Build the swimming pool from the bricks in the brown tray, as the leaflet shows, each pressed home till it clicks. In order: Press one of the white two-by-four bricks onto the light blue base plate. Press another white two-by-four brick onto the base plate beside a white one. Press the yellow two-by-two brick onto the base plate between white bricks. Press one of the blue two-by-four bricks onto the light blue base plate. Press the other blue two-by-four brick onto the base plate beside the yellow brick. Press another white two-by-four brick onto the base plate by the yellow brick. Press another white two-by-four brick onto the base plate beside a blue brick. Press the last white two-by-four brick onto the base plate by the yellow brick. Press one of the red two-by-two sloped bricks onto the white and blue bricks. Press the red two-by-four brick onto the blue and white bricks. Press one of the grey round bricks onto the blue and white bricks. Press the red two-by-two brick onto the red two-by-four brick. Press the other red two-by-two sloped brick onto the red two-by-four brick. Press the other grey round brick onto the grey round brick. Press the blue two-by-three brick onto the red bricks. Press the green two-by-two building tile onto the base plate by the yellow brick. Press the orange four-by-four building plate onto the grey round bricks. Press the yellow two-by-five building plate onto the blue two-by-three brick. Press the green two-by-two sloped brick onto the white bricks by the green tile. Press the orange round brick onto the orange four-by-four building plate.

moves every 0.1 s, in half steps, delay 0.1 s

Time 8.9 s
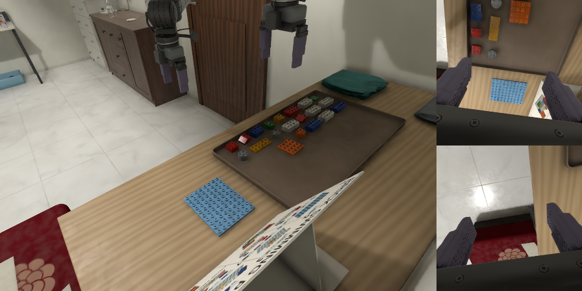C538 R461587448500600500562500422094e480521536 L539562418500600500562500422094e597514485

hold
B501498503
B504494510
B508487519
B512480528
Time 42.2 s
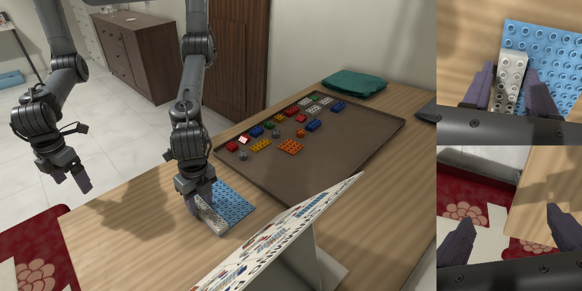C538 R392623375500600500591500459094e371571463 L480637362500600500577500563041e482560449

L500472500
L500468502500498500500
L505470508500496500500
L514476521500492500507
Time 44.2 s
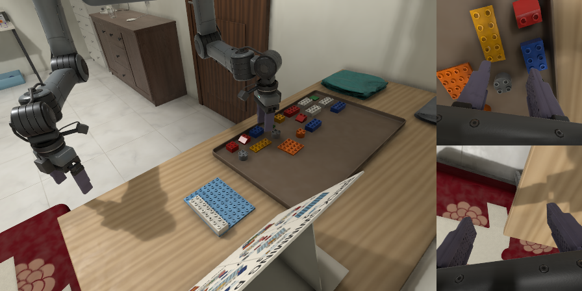C538 R392623376500600500591500459094e371571463 L536625440499600500469500595048e487573512

L565512595500458500500
L558516583500464500500
L538518553502476500500
L520518526502488500500
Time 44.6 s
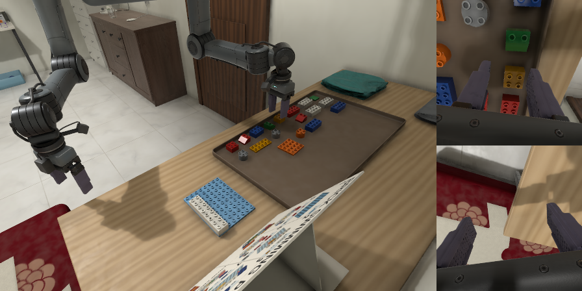C538 R392623376500600500591500459094e371571463 L551628462499600499440500580048e481573511

L507514509
hold
L500502498500500498500
L500500500
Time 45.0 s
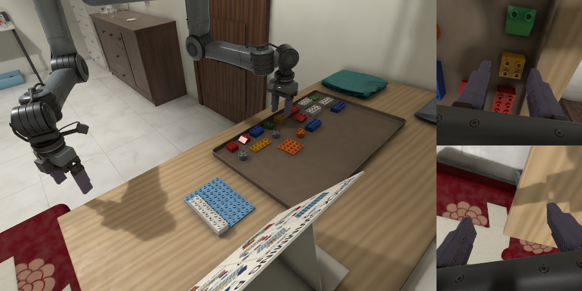C538 R392623375500600500591500459094e371571463 L554630465499600500436499577048e480573509

hold
hold
L500506498
L500514498
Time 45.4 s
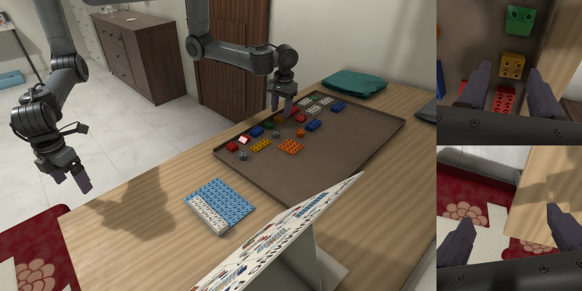C538 R392623375500600500591500459094e371571463 L554630465500600500436500577048e480573509

L500518498
L500520498500502500490
L500514500
hold
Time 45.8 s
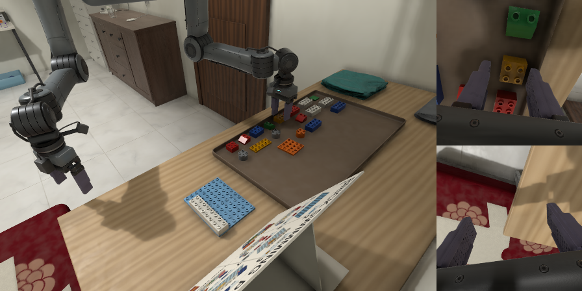C538 R392623375500600500591500459094e371571463 L554634465500600500436500577048e478573505

hold
L500498500
hold
L500500500
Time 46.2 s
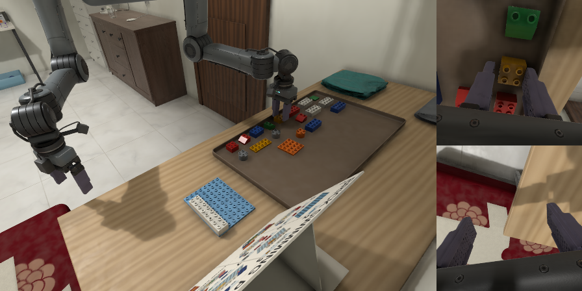C538 R392623375500600500591500459094e371571463 L554635465500600500436500577038e478573505

L500506500
L500512500
L498512500
L500508500500500500484
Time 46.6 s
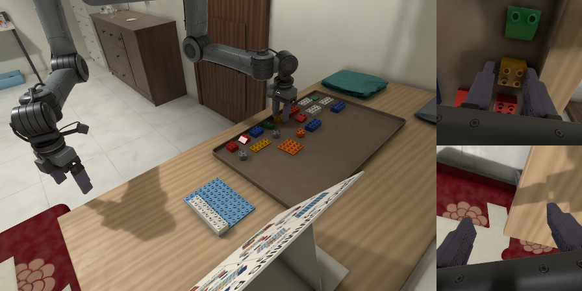C538 R392623375500600500591500459094e371571463 L554636465500600500437500577038e477573504

L500504500
hold
hold
hold
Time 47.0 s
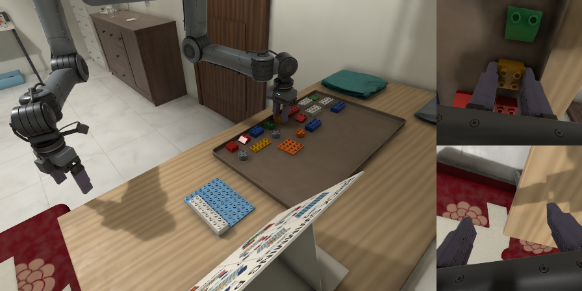C538 R392623375500600500591500459094e371571463 L554637465500600500437500577031e477573503

hold
L500496500
L500482500500498500490
L500464498
L497454492
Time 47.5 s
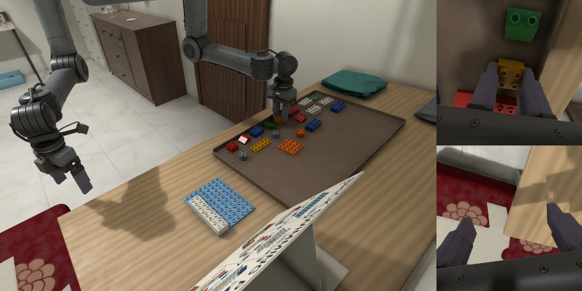C538 R392623375500600500591500459094e371571463 L554634465500600500436500577030e479573507

L488452479
L470462449
L450474422e546496526
L437484405
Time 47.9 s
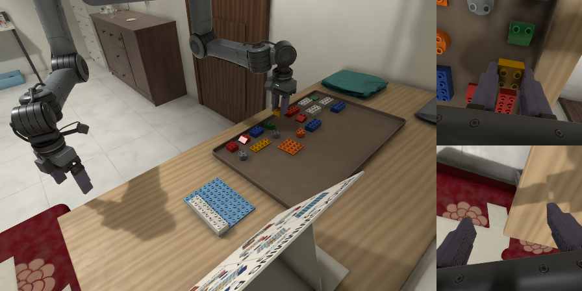C538 R392624376500600500591500459094e371571463 L550625459500600500436500577030e484572514

L432492396
L428496390
L431498388
L431500388
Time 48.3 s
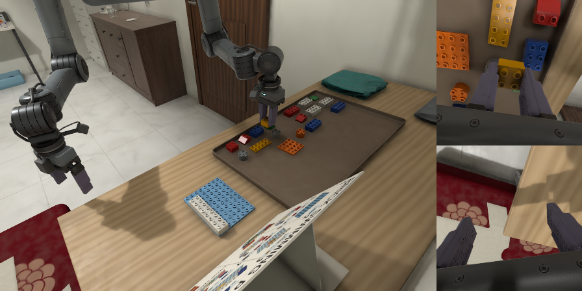C538 R392624376500600500591500459094e371571463 L535623437500600501436500577030e496572512

L430502390
L430504390
L431504388
L430506390
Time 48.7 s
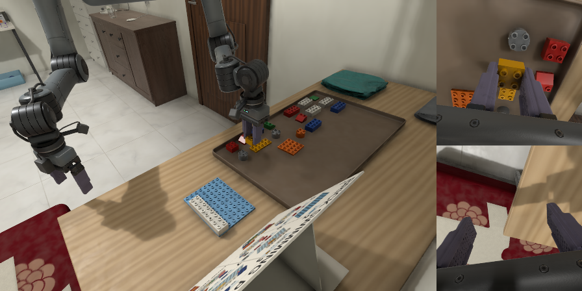C538 R392623376500600500591500459094e371571463 L519624413500600501436500577030e500573496

L430508390
L430510392
L432512394
L436514401
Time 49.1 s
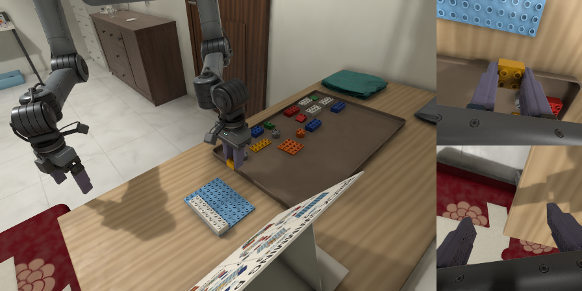C538 R392623375500600500591500459094e371571463 L503626389500600501436499577030e494571473

L443512411
L463508441498502500500
L482506471
L495506492
